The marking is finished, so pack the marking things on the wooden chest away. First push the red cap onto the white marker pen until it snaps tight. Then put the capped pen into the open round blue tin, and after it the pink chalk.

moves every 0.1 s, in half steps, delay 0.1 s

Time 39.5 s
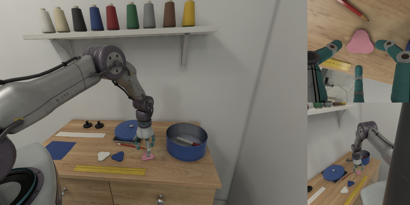C523 R489616375500600500597500476059t500463623i532518623m469518623e467515345

R504536496
R502530498
R500522498
R500516498
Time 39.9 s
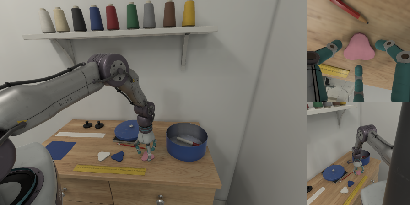C523 R490623375500600500597500475059t500463623i532518623m469518623e469522346

R500510496
hold
hold
Rt500506500i495497501m505497500
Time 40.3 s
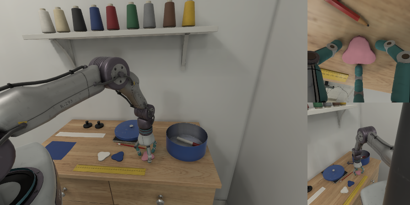C523 R490625375500600500597500475059t500463623i532518623m469518623e469523346

Rt500512500i490494500m510494500
Rt500512500
Ri490494500m509495500
Rt500501500i499500500m501499500
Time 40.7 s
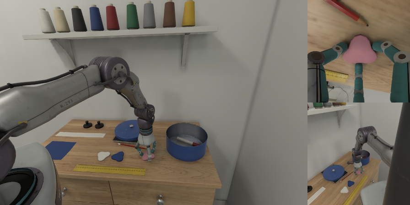C523 R490625375500600500597500475045t500472624i527516623m475514623e469523346

Rt500505498i495497498m505497498
hold
hold
Rt500504499i495497499
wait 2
R508478499506504495500
R518452500513508491500
R532426502521510486500
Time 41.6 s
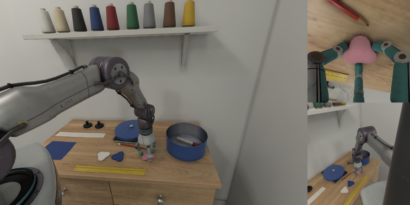C523 R491624375501600501597499474045t500473623i527516623m475514623e469521346

R543414505522514483500
R553412510523516485500
R564418513519518488500
R576432518515518490500
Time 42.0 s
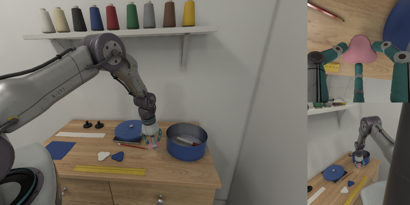C523 R499607377513598515593494464045t500473623i527516623m475514623e468508340

R585446521511518493500
R593470522510520495500
R597492524506520497500
R593520522504516500500
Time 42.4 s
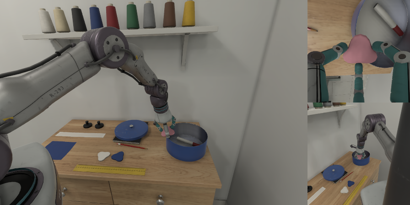C523 R516596382520596521587492452045t500473623i527516623m475514623e472508336

R580540517504512500500
R553546510502508500500
R528538503502504500500
R510522499
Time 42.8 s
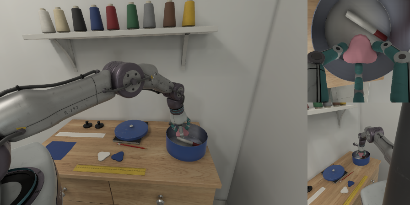C523 R532602386522595521582493443045t500473623i527516623m475514623e480527338

hold
hold
R500500496
R500504496
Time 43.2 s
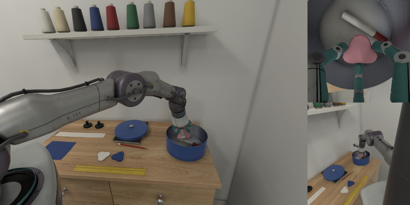C523 R534605387523595521582493443045t500473623i527516623m475514623e480532338

R500520496
R500538496
R498546496500500500500
R497546494
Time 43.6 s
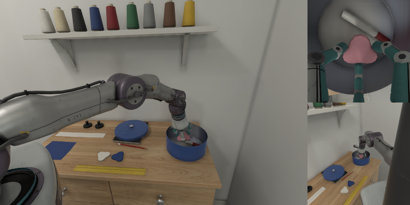C523 R533611386523595521582493443045t500473623i527516623m475514623e481537338

R498538496
R500530496
R500524498
R500522496t500503499i497498499m504498499
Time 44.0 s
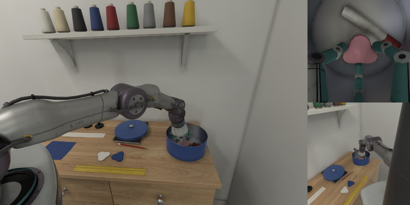C523 R533618386522595521582493443045t500473623i527516623m475514623e481543338

R500514496t500501500i499499500m501499500
R500504496t500499500i501501500m499501500
Rt500497500i503502500m497502500
Rt500495500i504502500m496502500
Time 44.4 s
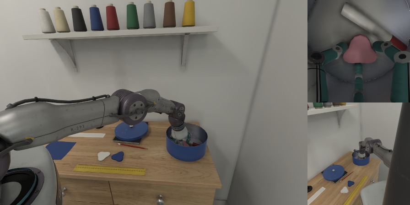C523 R533621386523595521582493443047t500471623i528516623m474515623e481545338

Rt500495500
Rt500496500i500500501
Ri499500500m498501500
hold
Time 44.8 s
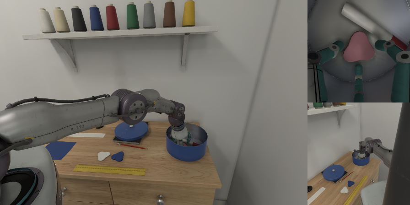C523 R533621386523595521582493443055t500466623i530517623m471517623e481545338

hold
R500478498
R500454498
R500426498
R497412494
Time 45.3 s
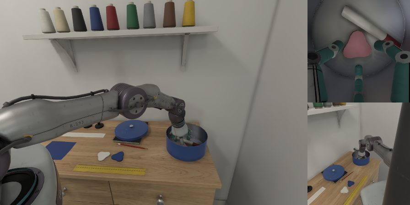C523 R533613386523595521582493443055t500466623i530517623m470517623e481537338

R491414487506500495500
R482426480513500489500
R473428471518500482500
R462424462522500478500
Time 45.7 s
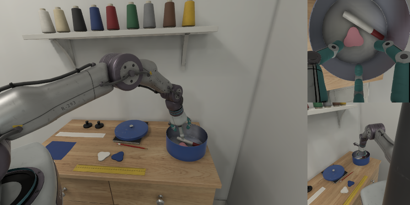C523 R531599384528592526581491442055t500466623i530517623m470517623e479520337

R455420455525500473500
R453418453527500471500
R457424456525500473500
R466440464520500480500
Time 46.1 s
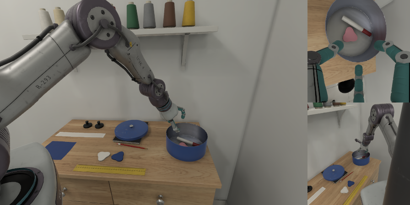C523 R523581377546579542579486440055t500466623i530517623m470517623e470495328

R477460474515500486500
R488480485
hold
R502500498500500500500
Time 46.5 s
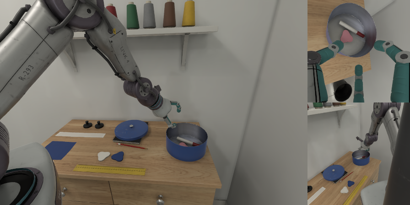C523 R518574373552570548578484439055t500466623i530517623m470517623e464487323

hold
hold
hold
hold
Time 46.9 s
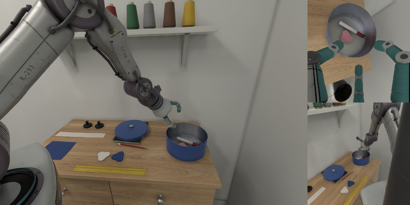C523 R519574373552570548578484439055t500466623i530517623m470517623e464487323

hold
hold
hold
hold
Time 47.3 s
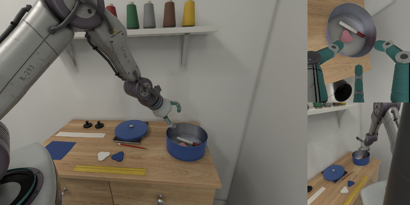C523 R519574373552570548578484439055t500466623i530517623m470517623e464487323

done
